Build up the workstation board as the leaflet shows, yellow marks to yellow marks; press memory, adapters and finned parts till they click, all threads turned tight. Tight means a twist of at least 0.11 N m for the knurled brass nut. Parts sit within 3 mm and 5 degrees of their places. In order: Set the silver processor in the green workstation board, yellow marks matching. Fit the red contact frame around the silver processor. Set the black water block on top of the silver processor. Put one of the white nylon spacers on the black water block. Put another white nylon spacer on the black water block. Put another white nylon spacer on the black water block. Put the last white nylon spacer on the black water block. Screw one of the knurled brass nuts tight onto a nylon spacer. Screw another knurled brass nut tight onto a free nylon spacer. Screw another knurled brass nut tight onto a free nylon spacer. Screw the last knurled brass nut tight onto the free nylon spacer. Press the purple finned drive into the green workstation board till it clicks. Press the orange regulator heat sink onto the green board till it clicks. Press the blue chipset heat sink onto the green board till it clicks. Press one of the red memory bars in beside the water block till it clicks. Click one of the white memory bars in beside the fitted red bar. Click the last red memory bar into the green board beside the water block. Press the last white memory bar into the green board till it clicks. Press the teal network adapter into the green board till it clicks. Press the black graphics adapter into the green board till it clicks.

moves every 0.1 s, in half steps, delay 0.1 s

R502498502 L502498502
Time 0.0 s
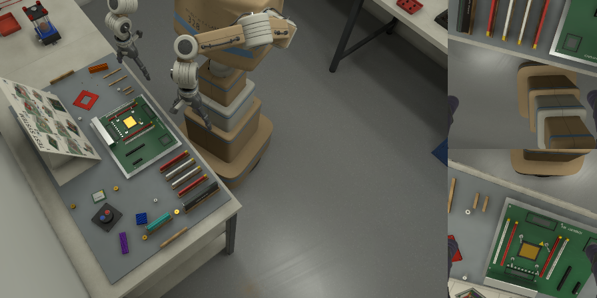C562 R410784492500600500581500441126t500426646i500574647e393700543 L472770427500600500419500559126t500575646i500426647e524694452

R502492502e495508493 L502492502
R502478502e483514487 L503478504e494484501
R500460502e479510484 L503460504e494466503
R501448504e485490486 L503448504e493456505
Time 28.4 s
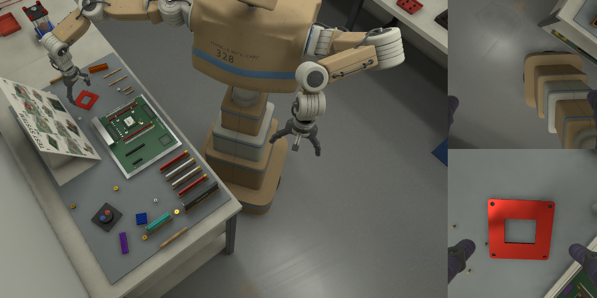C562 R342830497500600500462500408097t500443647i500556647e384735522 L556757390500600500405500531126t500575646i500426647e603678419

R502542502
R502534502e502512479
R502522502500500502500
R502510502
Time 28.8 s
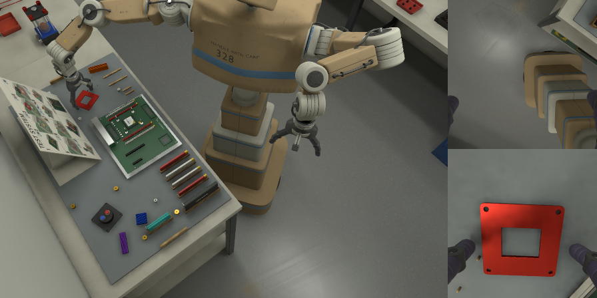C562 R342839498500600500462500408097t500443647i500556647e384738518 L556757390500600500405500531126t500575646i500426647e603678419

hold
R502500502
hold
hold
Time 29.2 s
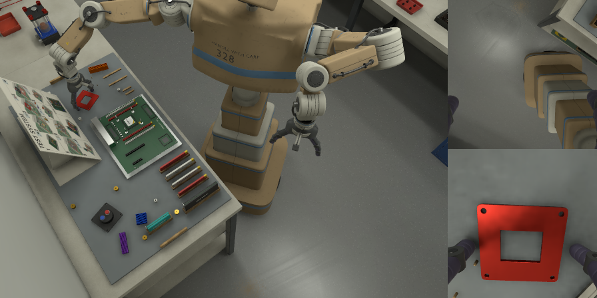C562 R342841498499600500462500408097t500443646i500556647e384738517 L556757390500600500405500531126t500575646i500426647e603678419

R502498502
R502496502t500509500i500488501
Rt500518500i500475500
Rt500523499i500466498
R505496503t500516499i500475498
Ri500483498
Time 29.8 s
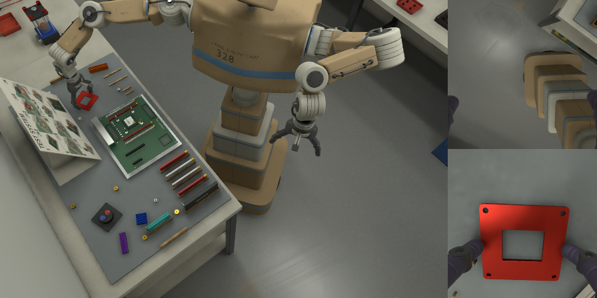C562 R342840497499600500462499408075t500454647i500545647e384738517 L556757390500600500405500531126t500575646i500426647e603678419

Rt500509499i500484498
Rt500510499i500482497
R505500505t500511499i500481497
Ri500479497
Rt500512498i500478496
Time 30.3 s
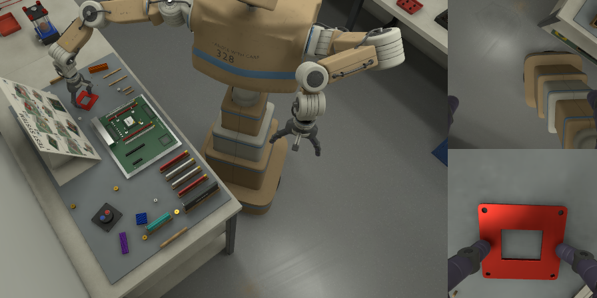C562 R342840497499600500462499408066t500460646i500542647e384738518 L556757390500600500405500531126t500575646i500426647e603678419

Rt500513498i500476496
hold
Rt500514498i500474495
hold
R505492503
R505482503
R502460500
R504444497500498500500
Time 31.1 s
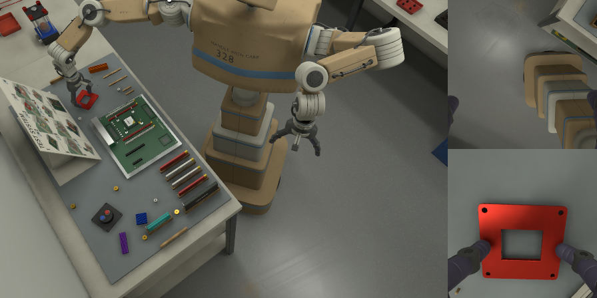C562 R342838498500600500462500408066t500459646i500542647e384737518 L556757390500600500405500531126t500575646i500426647e603678419

R507430482500494500500
R514428467500488500500
R530440452500480500500
R546454441500470500500
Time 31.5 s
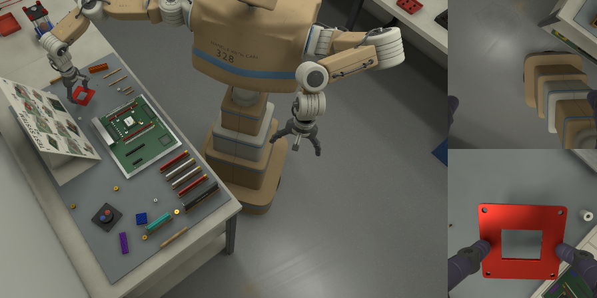C562 R343825493499600500468499405066t500459646i500542647e384733522 L556757390500600500405500531126t500575646i500426647e603678419

R568470438500460500500
R586484439500452498500
R597492443502448498500
R600496447502448498500
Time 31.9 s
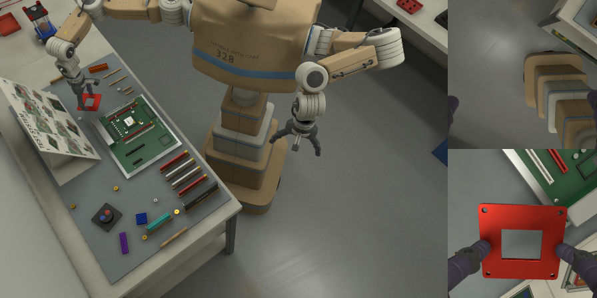C562 R358820479499600500497500400066t500459646i500542647e384731522 L556757390500600500405500531126t500575646i500426647e603678419

R604498448500448498500
R607498453500448498500
R607496464500450498500e498496468
R605496472500454498500e498494466
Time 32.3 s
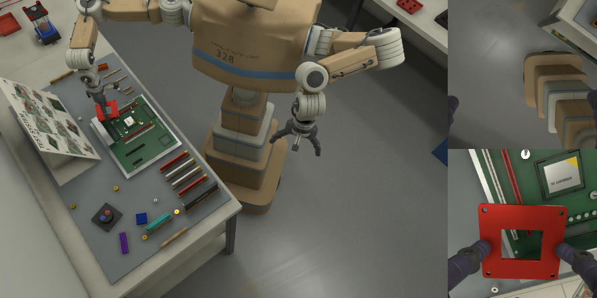C562 R379820469499600500535501406066t500459646i500542647e383731518 L556757390500600500405500531126t500575646i500426647e603678419

R592500481500460498500
R573504490500470498500
R548506495500482498500
R524506498500490498500
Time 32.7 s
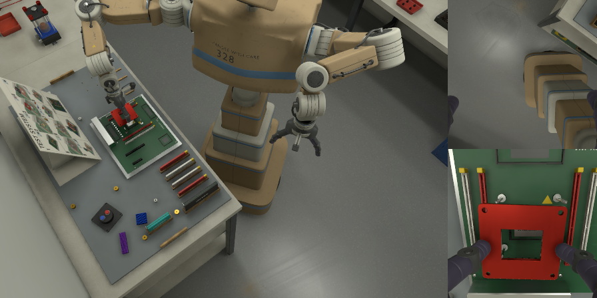C562 R396821465499600500558500418066t500459646i500542647e383731512 L556757390500600500405500531126t500575646i500426647e603678420

R510502500
hold
hold
hold
hold
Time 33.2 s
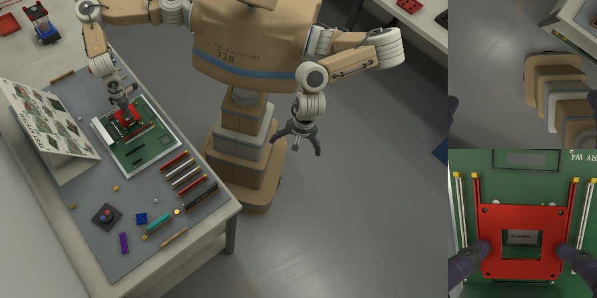C562 R398822464500600500560500420066t500459646i500542647e383731511 L556757390500600500405500531126t500575646i500426647e603678420

hold
R500498502
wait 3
R504496499
R506498497502502502500
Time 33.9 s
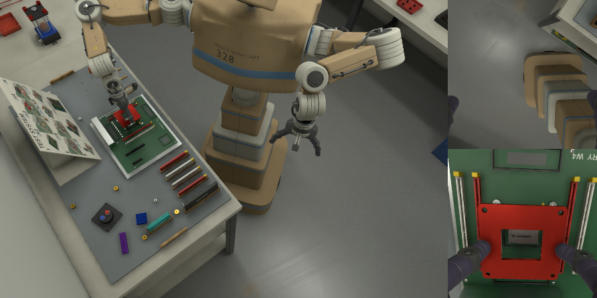C562 R397822464500600500560500420066t500459646i500542647e383731511 L556757390500600500405500531126t500575646i500426647e603678420

R503502495
R502504500502502500500
R502506502
R502508502
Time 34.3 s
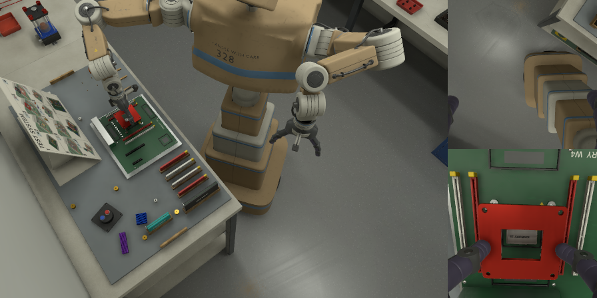C562 R398823464500600502559501419066t500459646i500542647e383732509 L556757390500600500405500531126t500575646i500426647e603678419

R502508502
R504508501
R502508502
R502508502
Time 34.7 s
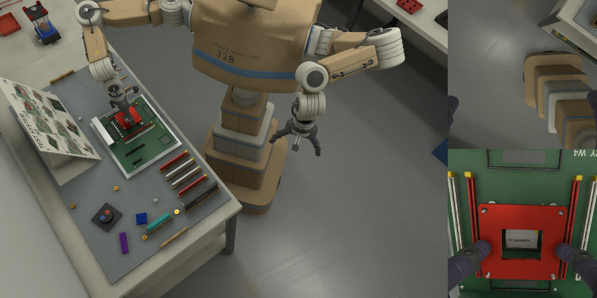C562 R398826464500600501559501419066t500459646i500542647e383733508 L556757390500600500405500531126t500575646i500426647e603678420

R502508502
R502508502
R502508502
R502508502
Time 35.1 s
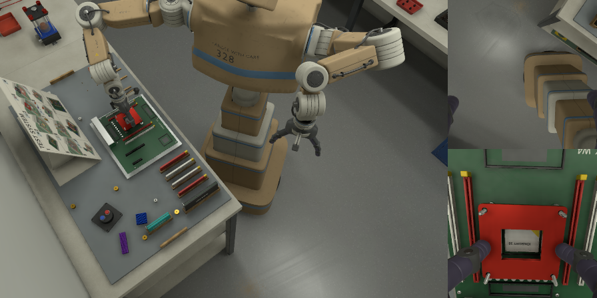C562 R398828464500600501559501419066t500459646i500542647e383734508 L556757390500600500405500531126t500575646i500426647e603678420

R502508502
R502508502
R502508502
R502508502
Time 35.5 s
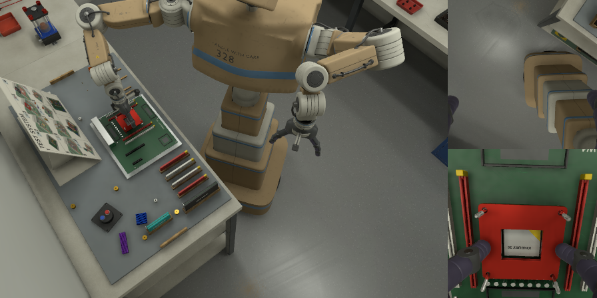C562 R398831464500600501559501419066t500459646i500542647e384734507 L556757390500600500405500531126t500575646i500426647e603678420

R502508502
R502508502
R502506502
R502496502
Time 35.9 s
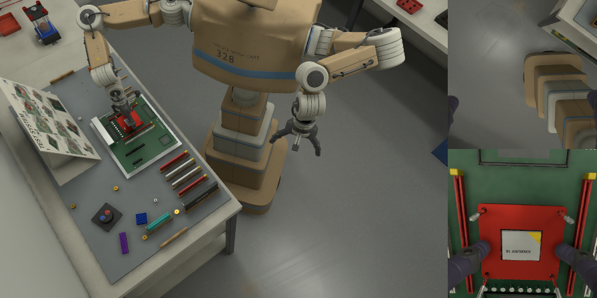C562 R398833464500600501559501419066t500459646i500541647e384735507 L556757390500600500405500531126t500575646i500426647e603678420

hold
hold
hold
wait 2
Ri500476496
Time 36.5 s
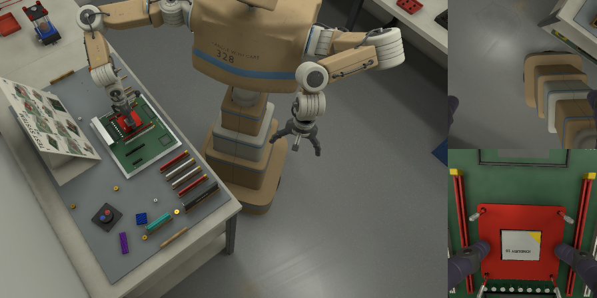C562 R398833464500600501559501419066t500458646i500541647e384735507 L556757390500600500405500531126t500575646i500426647e603678420

Rt500510499i500484498
Rt500501500i500497500
Rt500495500i500505500
Rt500494500i500506500
Rt500494500i500507500
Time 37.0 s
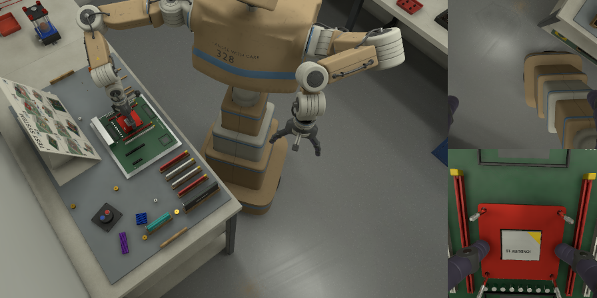C562 R398832464500600501559501419069t500457646i500542647e384735507 L556757390500600500405500531126t500575646i500426647e603678420

Ri500506500
Rt500499500i500502500
R502496502
R502490502i500499500
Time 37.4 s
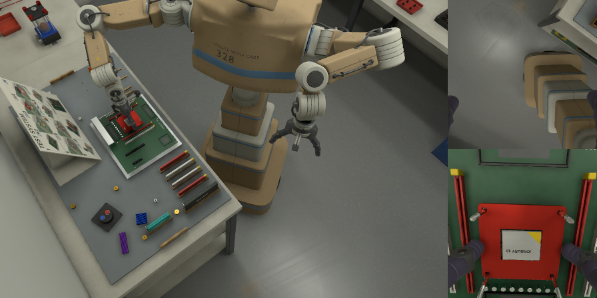C562 R398833464500600501559501419079t500452646i500548647e384735507 L556757390500600500405500531126t500575646i500426647e603678420

R502480502
R502466502
R502456502i500499500
R502450502
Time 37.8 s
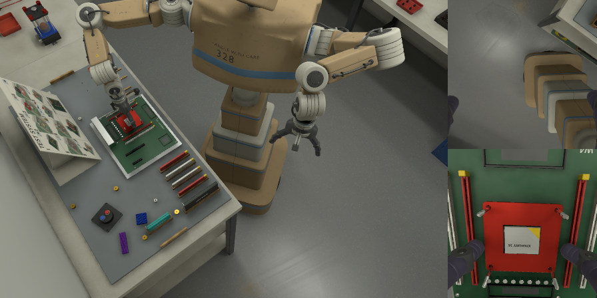C562 R398828464500600501559501419079t500453646i500547647e384734508 L556757390500600500405500531126t500575646i500426647e603678420

R502452502t500504500i500495500
R504464499
R502478502t500504500i500495500
R502488502t500504500i500496500
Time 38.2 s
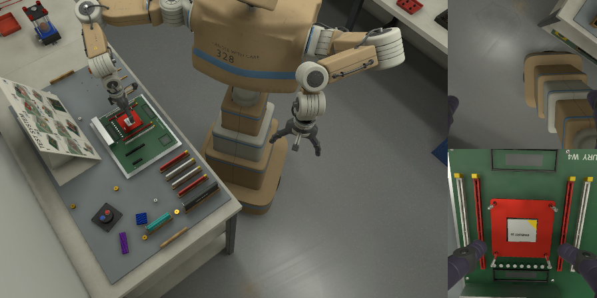C562 R398820464500600501559501419072t500456646i500544647e383731510 L556757390500600500405500531126t500575646i500426647e603678420

Ri500495500
Rt500510499i500485498
Rt500504499i500493499
Rt500499500i500502500 B500500501
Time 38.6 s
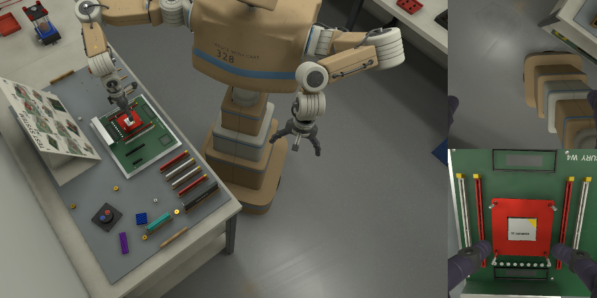C562 R398819464500600501559501419056t500462646i500535646e383731510 L556757390500600500405500531126t500575646i500426647e603678420

B500500510
B500500526
B499500543
B499500555
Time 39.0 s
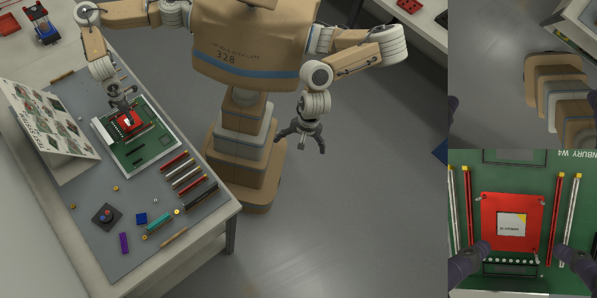C562 R399819458500600501563501422063t500460646i500539646e383731505 L561757392500600500404500526126t500575646i500426647e606678422

B499500565
B500500570
B500500569
B499500562
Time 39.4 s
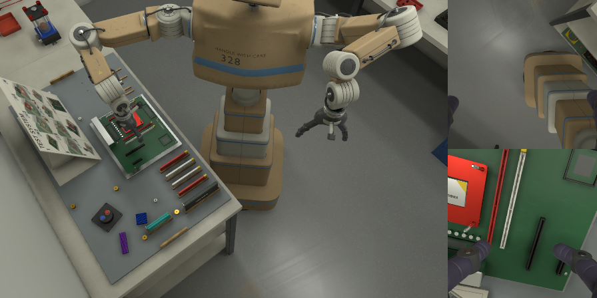C562 R409819435500600501576501436064t500459646i500539646e384731480 L581757401500600500400500508126t500575646i500426647e618678438

B499500552
B500500537
B500500521
B500499512
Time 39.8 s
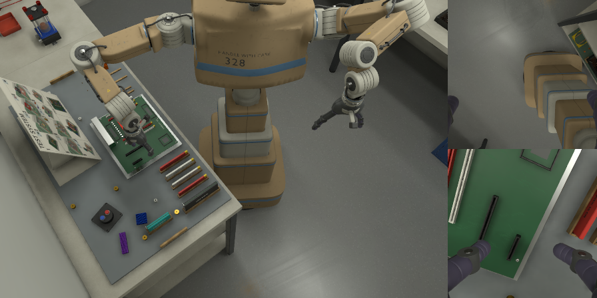C562 R419819420500600501585501447064t500459646i500539646e388731459 L594757410500600500400500494126t500575646i500426647e626678453

B501498517
B502496533
B503493549
B503492562
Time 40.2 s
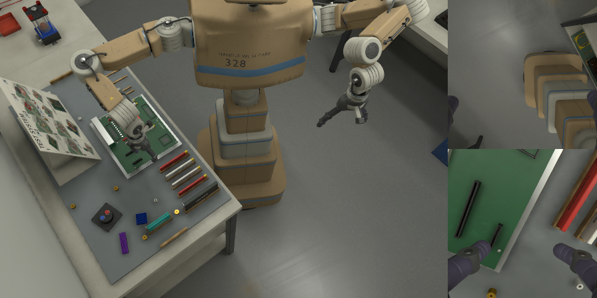C562 R423819412500600501588501453064t500459646i500539646e390731450 L598757414500600500401500487126t500575646i500426647e627678459

B503491568
B504491569
B504492564
B503493557
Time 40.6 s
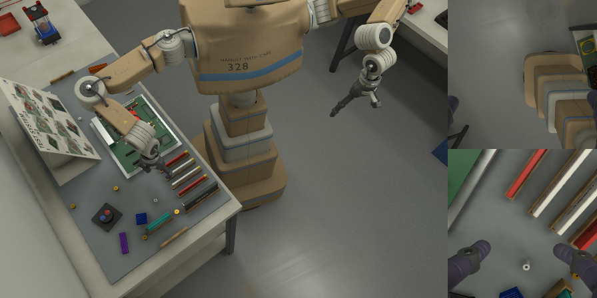C562 R439819392499600501596501471064t500459646i500539646e398731424 L610757428500600500405500468126t500575646i500426647e629678478

B502494543
B501496528
hold
hold
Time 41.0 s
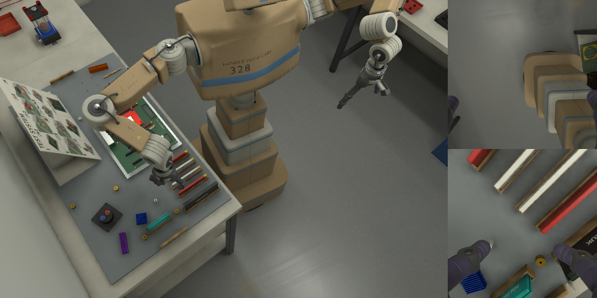C562 R449819382499600501598501482064t500459646i500539646e407731406 L615757437500600500409500458126t500575646i500426647e629678491

hold
hold
R491498496500502500500
R477498488500504500500
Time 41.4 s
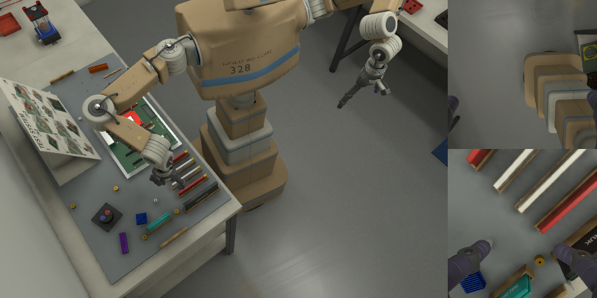C562 R449819382499600501598501482064t500459646i500539646e407731406 L615757437500600500409500458126t500575646i500426647e629678491

R456498474500508500500
R438500461498514500500
R421502450498518500500
R410502442498520500500
